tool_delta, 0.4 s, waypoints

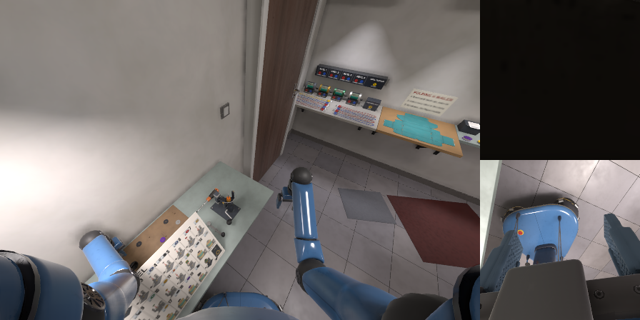R 235 728 392, 0 100 0, 100 0 -2, 94. L -591 927 224, 0 100 0, 59 0 81, 14. Base. Camera 962, 0 73 69, 100 0 0

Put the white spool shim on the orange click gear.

R500501500 L491543419500500501495 B500500500
